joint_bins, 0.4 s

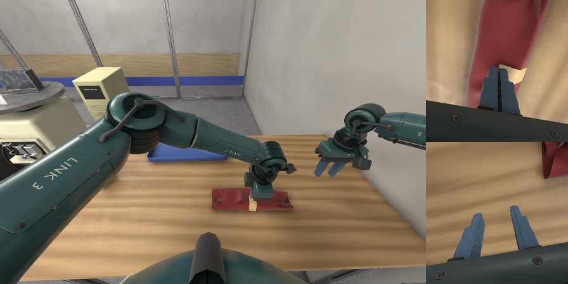R joints 103 71 -114 103 -88 79 -148, 430 -382 117, -1 0 -100, 3 100 0, 36. L joints 94 -17 -116 74 -85 65 -3, 399 -149 47, 12 0 -99, -99 6 -12, 2. Torso joints 440. Base. Camera 114 -2 527, 76 -2 -65, -3 -100 0

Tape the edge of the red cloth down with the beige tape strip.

128 128 128 127 128 128 128 83 123 126 125 122 126 125 126 38 128 128 128 128
